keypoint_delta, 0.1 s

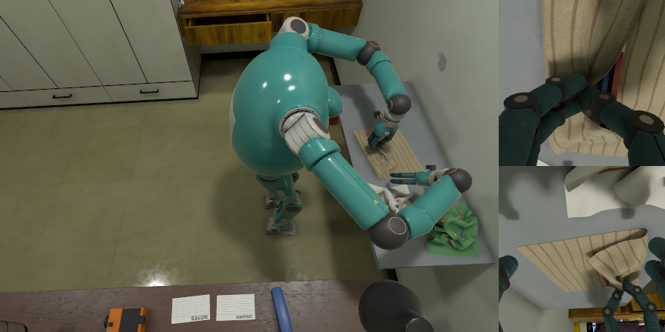R 561 938 517, -2 85 53, -100 -1 -2, 119, tips 0 -69 145, 12 68 147, -12 67 147. L 480 963 684, -1 100 -2, 97 1 24, 0, tips 0 6 146, 12 -5 148, -12 -5 147. Base. Camera 1840, -4 85 53, 100 5 0

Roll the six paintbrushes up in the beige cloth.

R500500500495500500504500500t500500500i500499500m500500500 L506499501t500482490i500515493m500513494
